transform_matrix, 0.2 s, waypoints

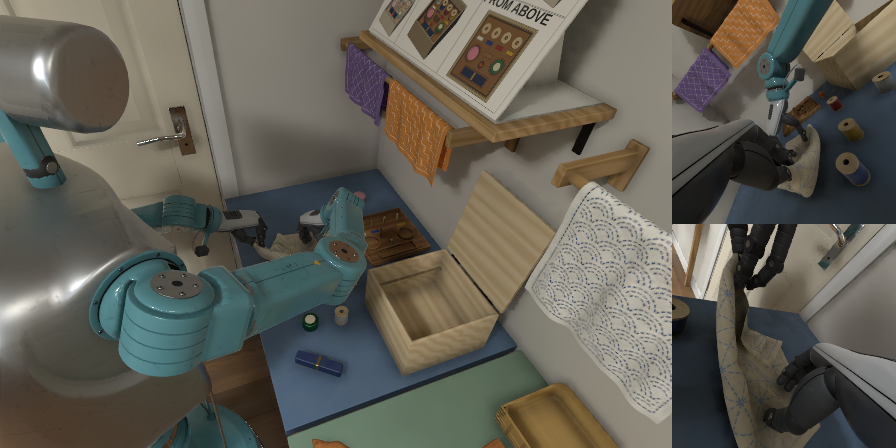R 570 -6 17, 0 2 -100, 11 99 2, 36, tips 15 21 124, 21 72 125, 4 73 125. L 431 52 88, 29 -11 -95, -89 34 -31, 0, tips 13 -47 123, 22 -50 126, 4 -50 126. Base. Camera -18 -554 807, 59 46 -67, 63 -78 2
right matrix: -0.994 0.108 0.002 0.570 0.108 0.994 0.016 -0.006 0.000 0.016 -1.000 0.017; gripper: 0.036; thumb: 0.015 0.021 0.124; index: 0.021 0.072 0.125; middle: 0.004 0.073 0.125
left matrix: -0.353 -0.890 0.288 0.431 -0.936 0.336 -0.107 0.052 -0.002 -0.307 -0.952 0.088; gripper: 0.000; thumb: 0.013 -0.047 0.123; index: 0.022 -0.050 0.126; middle: 0.004 -0.050 0.126
base: 0.000 0.000 0.000

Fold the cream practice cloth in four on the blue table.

right matrix: -0.994 0.108 0.002 0.570 0.108 0.994 0.016 -0.006 0.000 0.016 -1.000 0.014; thumb: 0.015 0.020 0.124; index: 0.021 0.071 0.125
left matrix: -0.344 -0.890 0.300 0.431 -0.939 0.328 -0.104 0.052 -0.006 -0.318 -0.948 0.088; thumb: 0.020 -0.080 0.103; index: 0.018 -0.024 0.111; middle: 0.005 -0.035 0.117
